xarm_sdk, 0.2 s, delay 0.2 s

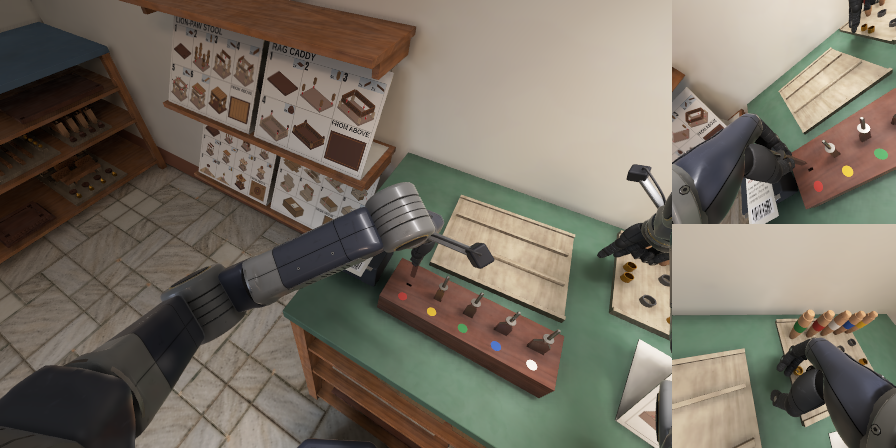R 539 -572 85, 13 24 -96, 37 -91 -18, 29, tips 15 25 124, 24 69 125, 7 69 125, -10 41 66, -21 39 59. L 462 -138 152, -1 -2 -100, -87 50 -1, 0, tips 16 -37 125, 16 -52 126, 6 -45 62, -10 -43 56, -22 -42 51. Base. Camera 111 1 649, 65 3 -76, 4 -100 0
right.set_servo_cartesian([538.9, -571.6, 85.2, -169.6, -12.1, 19.9])
right.set_gripper_position(253)
right.move_thumb(15.2, 25.1, 124.1)
right.move_index(23.6, 68.7, 124.9)
right.move_middle(6.6, 68.7, 124.8)
right.move_ring(-9.8, 40.6, 65.8)
right.move_little(-21.1, 39.3, 59.4)
left.set_servo_cartesian([462.1, -137.9, 151.9, -179.7, -1.2, -119.9])
left.set_gripper_position(0)
left.move_thumb(15.7, -37.3, 124.6)
left.move_index(16.5, -52.0, 125.8)
left.move_middle(6.4, -45.0, 62.2)
left.move_ring(-10.0, -43.1, 56.1)
left.move_little(-21.9, -41.7, 51.1)
base.move(0.0, 0.0, 0.0)

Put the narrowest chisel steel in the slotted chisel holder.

right.set_servo_cartesian([545.1, -653.6, 68.1, -179.3, -0.5, 10.7])
right.set_gripper_position(250)
right.move_thumb(15.4, 25.1, 124.1)
right.move_ring(-9.8, 40.6, 65.4)
right.move_little(-20.8, 39.3, 59.4)
left.set_servo_cartesian([461.8, -137.7, 151.9, -179.7, -1.2, -119.9])
left.move_thumb(18.5, -50.1, 120.4)
left.move_index(19.1, -40.4, 121.0)
left.move_middle(6.3, -45.1, 62.2)
left.move_ring(-10.1, -43.0, 55.9)
left.move_little(-21.5, -41.7, 51.1)
